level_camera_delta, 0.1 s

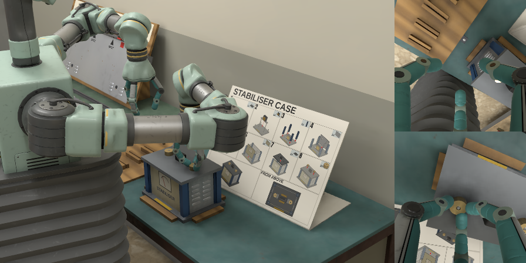R -34 766 1488, 0 100 0, -47 0 88, 18, tips 0 -19 147, 7 13 145, -14 10 146. L -186 675 1685, 1 100 0, 97 -1 23, 59, tips 0 38 147, 32 -19 146, -33 -18 147. Base. Camera 909, -1 41 91, 100 3 0

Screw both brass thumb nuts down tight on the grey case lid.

R503498500500507500486t501521489i484490490m515473483 L501500500500500500501t500501500i500499501m499501500 B500500500
